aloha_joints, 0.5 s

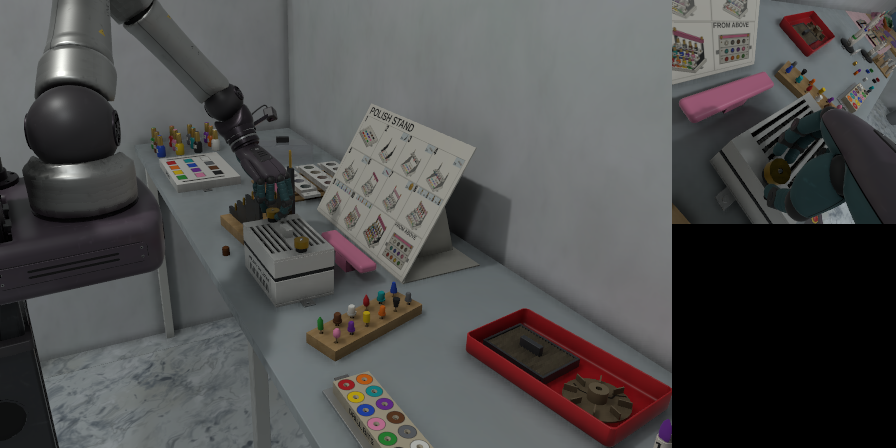R joints -72 53 -37 103 -7 47 119, 429 203 125, 0 0 -100, 36 -93 0, 31, tips 15 24 125, 24 70 125, 6 70 125, -10 40 66, -22 39 59. Torso joints 749. Base. Camera -23 -860 599, 45 80 -40, 87 -49 1
[-1.253, 0.919, -0.638, 1.790, -0.130, 0.817, 2.072, 0.32, 0.015, 0.024, 0.125, 0.024, 0.070, 0.125, 0.006, 0.070, 0.125, -0.010, 0.040, 0.066, -0.022, 0.039, 0.059, 0.749, 0.000, 0.000, 0.000]

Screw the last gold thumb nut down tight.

[-1.398, 0.913, -0.896, 2.204, -0.684, -0.310, 1.562, 0.32, 0.015, 0.024, 0.125, 0.024, 0.070, 0.125, 0.006, 0.070, 0.125, -0.010, 0.040, 0.066, -0.022, 0.039, 0.059, 0.749, 0.000, 0.000, 0.000]
